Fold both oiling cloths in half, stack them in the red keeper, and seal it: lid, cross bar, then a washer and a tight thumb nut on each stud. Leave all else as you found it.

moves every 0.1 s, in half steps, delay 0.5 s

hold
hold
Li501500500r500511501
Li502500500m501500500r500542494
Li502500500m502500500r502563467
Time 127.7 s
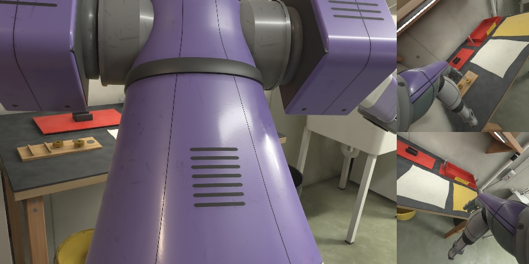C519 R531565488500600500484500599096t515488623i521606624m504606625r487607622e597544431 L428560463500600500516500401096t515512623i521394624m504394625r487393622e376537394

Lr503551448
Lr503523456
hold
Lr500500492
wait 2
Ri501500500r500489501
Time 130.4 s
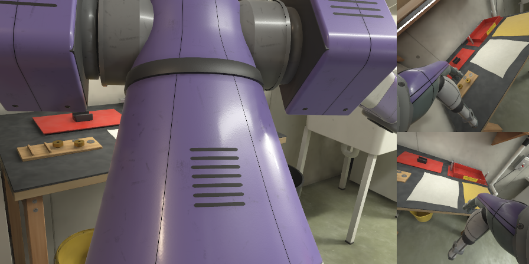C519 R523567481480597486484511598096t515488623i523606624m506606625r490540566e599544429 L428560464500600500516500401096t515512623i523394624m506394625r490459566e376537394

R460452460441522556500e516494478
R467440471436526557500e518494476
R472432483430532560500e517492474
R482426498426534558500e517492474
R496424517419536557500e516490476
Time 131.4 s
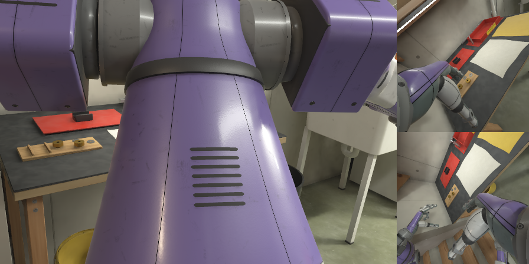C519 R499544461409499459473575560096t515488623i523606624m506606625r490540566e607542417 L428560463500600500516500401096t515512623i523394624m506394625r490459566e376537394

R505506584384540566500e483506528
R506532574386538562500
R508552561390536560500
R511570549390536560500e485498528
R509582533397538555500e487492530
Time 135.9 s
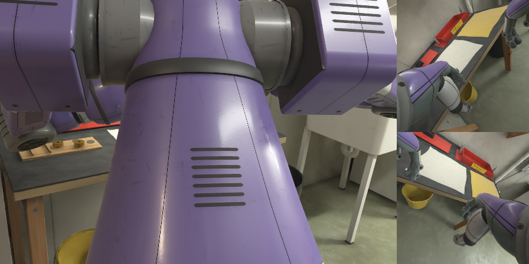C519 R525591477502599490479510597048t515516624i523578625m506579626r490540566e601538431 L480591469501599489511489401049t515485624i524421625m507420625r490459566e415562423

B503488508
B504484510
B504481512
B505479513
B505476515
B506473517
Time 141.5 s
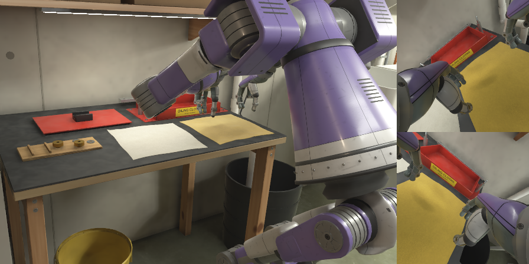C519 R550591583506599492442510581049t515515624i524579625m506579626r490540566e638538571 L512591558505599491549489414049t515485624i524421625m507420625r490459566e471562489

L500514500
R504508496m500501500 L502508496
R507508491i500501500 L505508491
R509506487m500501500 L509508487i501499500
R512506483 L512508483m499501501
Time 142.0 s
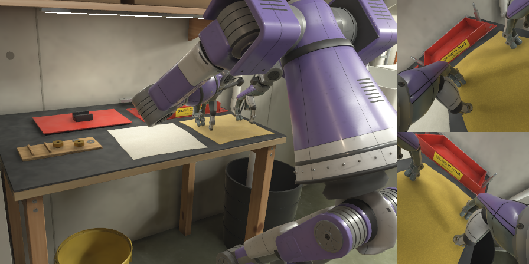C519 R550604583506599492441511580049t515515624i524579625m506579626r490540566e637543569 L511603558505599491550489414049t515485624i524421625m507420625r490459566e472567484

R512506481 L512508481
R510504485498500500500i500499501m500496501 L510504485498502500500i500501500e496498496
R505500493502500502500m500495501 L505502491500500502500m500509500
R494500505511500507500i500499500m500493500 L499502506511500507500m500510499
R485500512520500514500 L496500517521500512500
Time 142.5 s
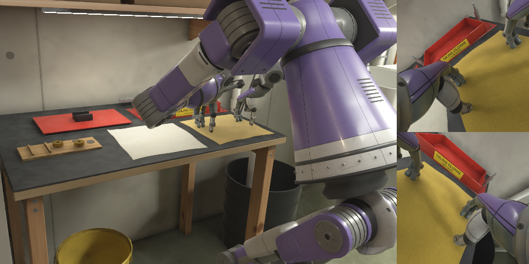C519 R550604582505600493441509581052t515515624i524581625m506582625r490540566e637544569 L512604557505600493550491414052t515485624i524419625m507418625r490459566e473567483

R487500511520500514500m500499499 L496500517519500512500m500501499
R495502507513500511500m500501500 L495502509513500507500m500497500
R498506502m500502500 L498506504
R498506502 L498508500502500502500
R498508502 L498508502
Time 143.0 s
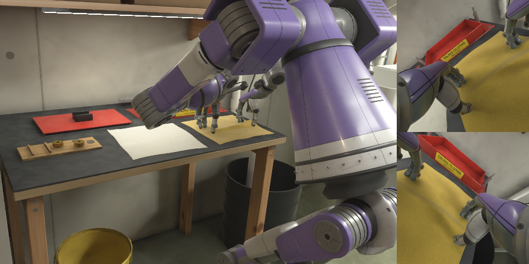C519 R551604581503600497441504581050t515515624i523579626m506579626r490540566e639544567 L513604556502600497550496414049t515485624i524420625m506422626r490459566e472568482

R498508504t500501501e496498504 L496508504t500499500
R495508509 L493508509
R493508513 L491508511
R492508517 L487508513
R492508519t501507500 L488508515t500493500
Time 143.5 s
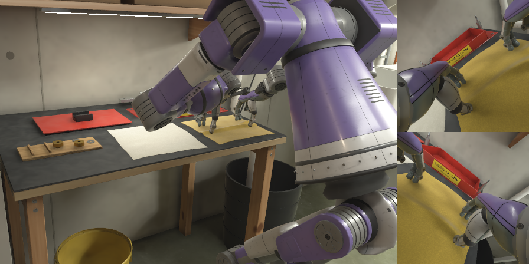C519 R549604583495600507441491580050t515514624i523579625m506579625r490540566e641546566 L512604559496600508550509414050t515486624i524420625m506421625r490459566e473568481

R493508515t501510500 L489508513t500490500
Rt501514500 Lt500486500
Rt501516499 Lt500484500
Rt501518499 Lt500482500
Rt501519499 Lt500482500
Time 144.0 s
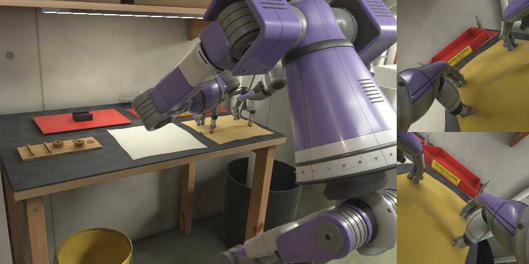C519 R547604584495600506441492580057t514507625i523579625m506579625r490540566e639545567 L511604560496600507550508414057t515493624i524420625m506421625r490459566e473568482

Rt501518499 Lt501482499
Rt501517499 Lt501483499
Lt501484498
hold
Lt501489499
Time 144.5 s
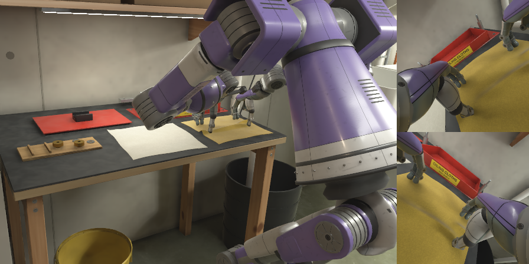C519 R547604585495600506441493580056t515508624i523579625m506579625r490540566e638545567 L510604562496600507550508414056t515492624i524420625m506421625r490459566e473568482

Rt501509499 Lt501493499
Lt501495500
Rt501507499 Lt502496500
R501506506498500498500t500503500i500496500m500496500 L496506502496500498500t501494500i500504500m500504500
R503504506489500489500t500501500i500495500m500495500 L496504498485500491500t501495500i500505500m500505500e495490509
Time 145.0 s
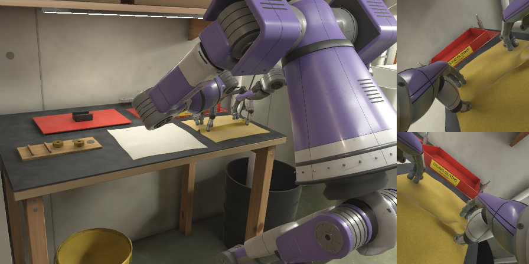C519 R547604585495600506441492580047t515517624i523579625m506579625r490540566e638545567 L510604562496600507550508414044t515480624i524420625m506421625r490459566e473568482

R504500502482500486500t500499500i500495500m500495500 L498500496481500488500t500496500i500505500
R504498496t499498500i500495500m500495500 L502498496t500497500i500505500m500505500
R505498491i500495500m500495500 L505498491t499497500i500505500m500505500
R505498491i500495500m500495500 L507500491i500505500m500505500
R505498493i500495500m500495500 L505500491t500497500i500505500m500505500
R505500493i500495500m500495500 L505500493t500496500i500505500m500505500
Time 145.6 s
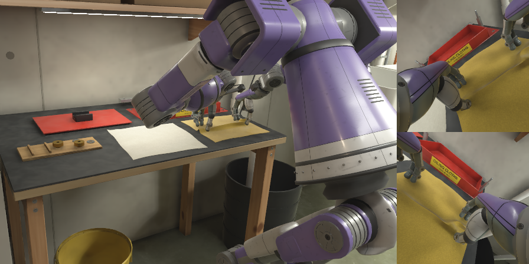C519 R547605586500600500441500581041t516520624i523575625m506575625r490540566e637545568 L510605561500600500550500413036t516476624i524424625m506425625r490459566e472567483

R503500494i500495500m500495500 L503500494i499505500m500505500
R502500496i500495500m500495500 Lt500496500i499505500m500505500
Ri500495500m500495500 Lt500496500i500505500m500505500
Ri500495500m500495500 Li500505500m500505500
Ri500495500m500495500 Lt500496500i500505500m500505500
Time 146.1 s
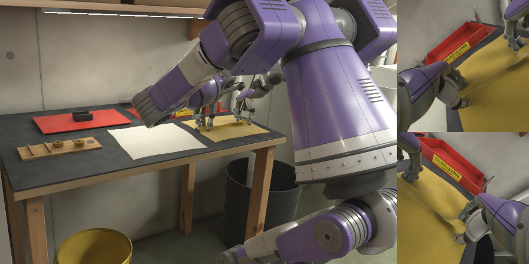C519 R549604584502600497441503581035t515518624i523567625m506568625r490540566e638544569 L511604559502600497550497413026t515473624i524431625m506432625r490459566e472567483

Ri500494500m500495500 Lt500496500i500505500m500505500
Ri500494500m500495500 Lt500496500i500506500m500505500
Ri500494500m500495500 L502500500t500496500i500506500m500505500
Ri500494500m500495500 Lt500495500i500506500m500505500
Ri500493499m500494500 Lt500494500i500507500m500505500
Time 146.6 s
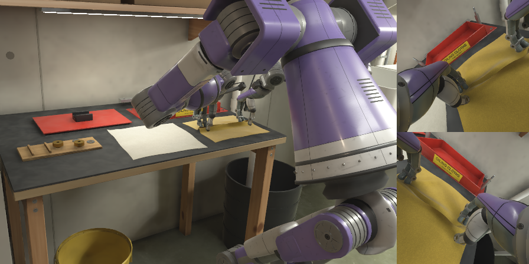C519 R549604583502600497441503581028t515518624i524560626m506560625r490540566e638544568 L511604559502600497550497413013t515467624i524439626m506440625r490459566e472567483

Rm500494499 Lt500493499i500508498m500506499
Rt500505500i499498499m500498499 Lt499495499i499507498m500507499
Rt501514498i498496498m500496497r500500498 Lt499491498m500504498
Rt500508500i501500500m500498500r500500499 L500502498t500482495i497507498m499507496r500500498
R500498500t500507500 L500502498t501475491i496511496m499510494r500500497
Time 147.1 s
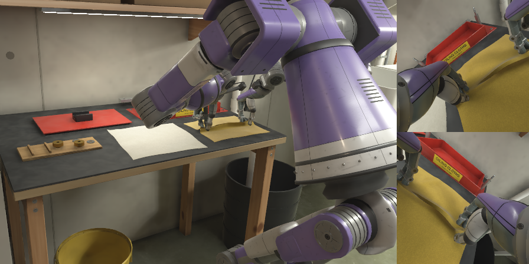C519 R549604583502600497441503581020t515518624i524552626m506553626r490540566e638544568 L511604559502600497550497413003t515464625i524445627m506446626r490459566e472567483

R500496500t499504501i502504502r500500501 L500500498t502473489i496512495m499512493
R500492500t500507500 L500496498r500500497
R500486500t500507500 L500490500r500500497
R500482500t500507500 L500482500
R500480500t500507500 L500478500m497511494r500500497
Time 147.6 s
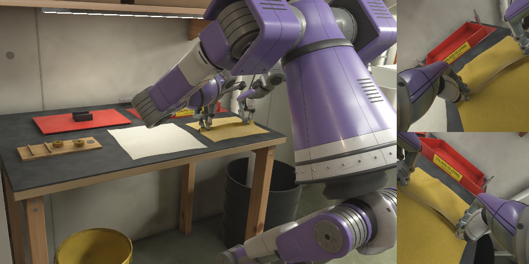C519 R549604583502600497441503581003t515527624i522543623m506547624r490540565e638544568 L511604559502600498550497413000t515463626i524449626m506448626r490459565e472567483

R500482500t500508500 L500482500
R500490500t500508498m500497498 L500490500r500499497
Rt501516495i498494498m499492496r500500498 Lr500499497
Rt502523491i496490496m498488494r500500497
Rt502525490i496489495m498488493 Lr500499498
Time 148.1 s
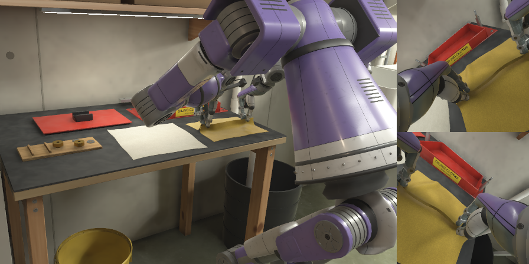C519 R549601583502600497441503581000t515533625i524548625m506548626r490540566e638543569 L511601558502600497550497413000t516462626i525448626m508449626r490459561e472566483

Rr500500497
Rr500500497 Lr500499499
Ri496491496
Rr500501497
Rt501524491m498489494
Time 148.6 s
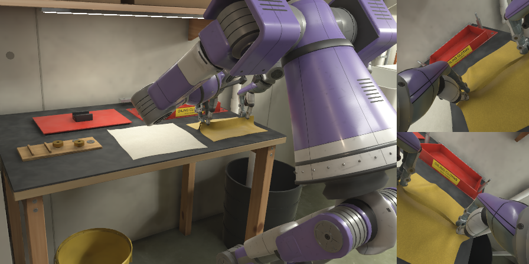C519 R549599583502600497441503581000t516534626i524547625m508549626r490540564e638542569 L511599558502600497550497413000t515462626i525448626m504450626r490458557e472566484

Ri495492496r500501497
Rr500501497
hold
Ri495490496r500501499
R500492502r500501499 L498492500
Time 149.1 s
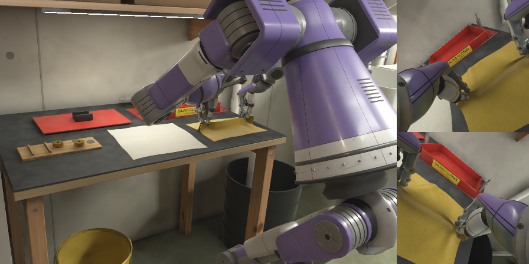C519 R549599583502600497441503581000t516535625i526546624m507548625r490541560e638542569 L511599558502600497550497413000t515462626i525448626m504450626r490457555e472566484

R494462503504500504500 L496462502504500504500e491484511
R488432505511500507500 L493432507511500507500e488476517
R485422508513500509500 L489422507513500509500e486474520
R479428510511500509500 L483426510513500509500e486474516
R464436518513500511500 L466434520515500509500e479472506
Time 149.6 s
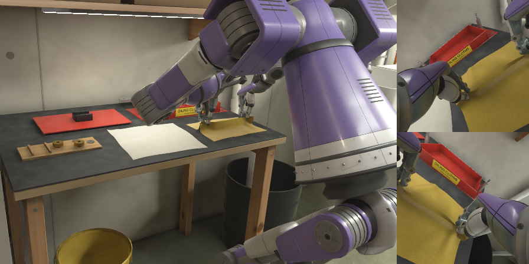C519 R549599583502600497441503581000t516535625i524548625m508548626r490542556e638542569 L511599558502600497550497413000t515462626i525448626m504450626r490457555e472566484

R447448528515500512500 L447450528517500508500e471472491
R433468535515500510500 L433470533517500510500t502475490e470476481
R428480540515500510500e440514518 L428482540517500510500e473480477
R428490544515502510500e445514516 L430488545515500509500
R437494549513500511500 L437494549513500507500
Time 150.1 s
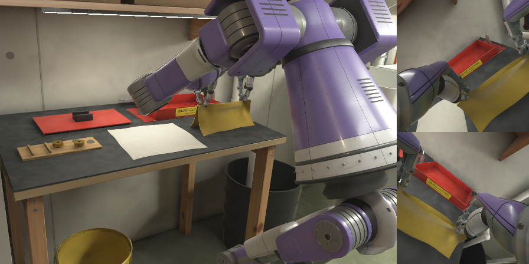C519 R544581586494600507441491580000t516535625i523547625m508548626r490543556e638538571 L508581561495600508550510414000t515462626i525448626m504450625r490457555e469560488

R445498554511500509500 L445498552511500507500
R453502555509500507500 L453500555511500505500
R458504557509500505500 L458502559508500503500
R460504558509500505500e468502505 L460506558508500503500e504492518
R462510556507500505500e470502503 L462512556509500505500e506492517
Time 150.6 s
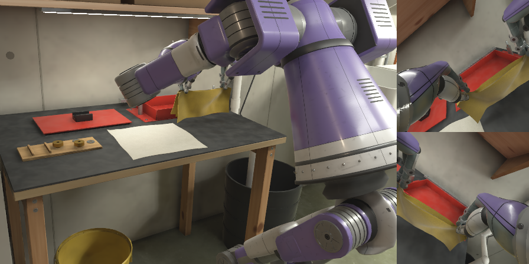C519 R526574597485597521443474578000t516535625i523547625m508548626r490543556e624541576 L489574572487597522548526416000t515462625i525448626m504450625r490457555e461554484

R465516554507500505500e470506501 L465516554509500505500
R471524547 L471522545
R474530541 L474530539
R478532536 L478532536
R479536534 L479536534
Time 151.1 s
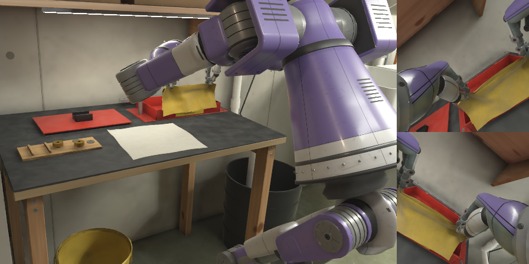C519 R513574612480594528445466576000t516535625i523547625m508548626r490543556e613543577 L476574588482594530547535419000t515461625i524449626m504450625r490457555e461552487

R479538534 L481538534
R479538532 L479538532
R481536530 L481536528500500500500
R485536526 L485536526
R488534519500500500500 L488534521500500498500
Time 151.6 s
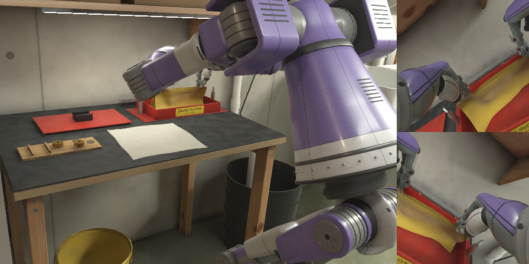C519 R505581624478593530445463575000t516535625i523547625m508548626r490543556e604545577 L468581600481593532546538420000t515461625i524449626m504450625r490457555e465552492

R490532515498500498500 L490532515498500498500
R491532513e477500496 L491532513
R491532515 L491532513498500498500
R491530513498500498500 L493532513
R493528511 L493528511498500500500
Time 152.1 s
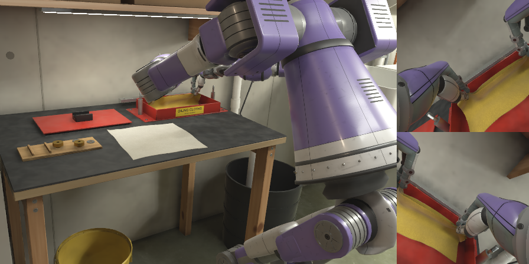C519 R500592632478593530445463575000t516535625i523547625m508547626r490543556e596548576 L463591608481593532546537420000t515461625i524449626m504450625r490457555e470553498

R497516506 L497516506
R500508502 L498506502500500500500
hold
hold
hold
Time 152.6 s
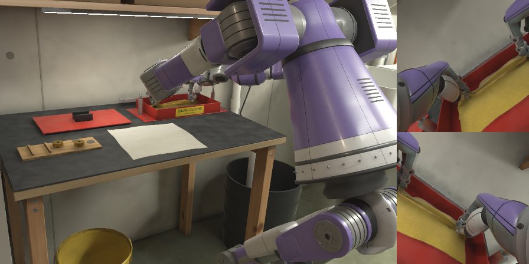C519 R497600636480594528445466576000t516535625i523547625m508548626r490543556e589549574 L461600612483594530547535419000t515461625i524449626m504450625r490457555e475554502

R505480491 L503480492e483494490
R512458483502500502500 L508458483502500502500e470490481
R514446480 L512446481
R514448480502500502500 L514448480502500502500
R514450478502500502500 L514450478
R515456474 L516454476502500500500
